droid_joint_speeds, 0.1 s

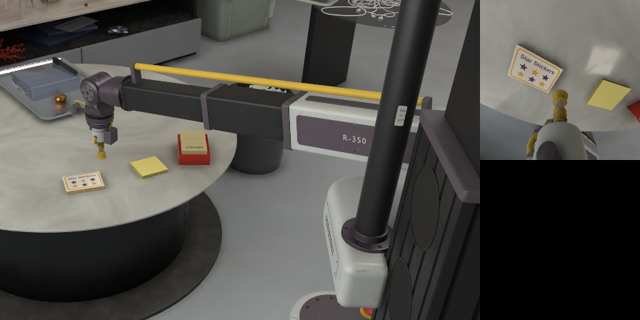R joints -57 79 177 216 0 -80 -9, 512 721 67, 0 0 -100, 92 -40 0, 40. Torso joints 293. Camera -885 429 935, 85 -4 -52, 0 -100 7

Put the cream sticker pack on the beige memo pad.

[-0.15, -0.06, 0.028, 0.027, -0.05, 0.13, 0.16, 0.00, 0.000]
